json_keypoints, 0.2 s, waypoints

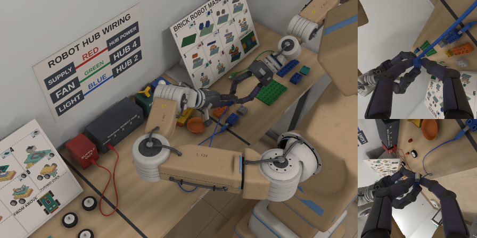R 354 26 197, 22 78 -59, -63 -35 -70, 7, tips 0 -12 145, 0 11 146. L 352 47 195, -23 -81 -54, 61 31 -72, 10, tips 0 14 146, 0 -13 147. Base. Camera -134 737 1152, 45 -42 -78, -69 -73 -1
{"right": {"points": [327.3, -67.8, 268.0, 362.0, 30.2, 206.6, 345.3, 20.9, 188.1], "thumb": [0.0, -12.4, 145.4], "index": [0.0, 10.8, 146.1]}, "left": {"points": [379.5, 143.8, 260.1, 361.0, 51.8, 183.9, 342.4, 42.3, 205.7], "thumb": [0.0, 13.8, 146.1], "index": [0.0, -12.9, 146.6]}, "base": [0.0, 0.0, 0.000]}

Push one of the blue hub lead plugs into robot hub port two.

{"right": {"points": [327.8, -68.3, 267.4, 362.7, 30.1, 206.7, 345.3, 20.4, 187.4], "thumb": [0.0, -14.6, 145.5], "index": [0.0, 12.9, 146.2]}, "left": {"points": [379.5, 143.7, 260.0, 357.8, 50.1, 187.4, 345.5, 43.8, 201.9], "thumb": [0.0, -11.2, 132.1], "index": [0.0, 22.6, 125.2]}, "base": [0.1, -0.6, 0.000]}
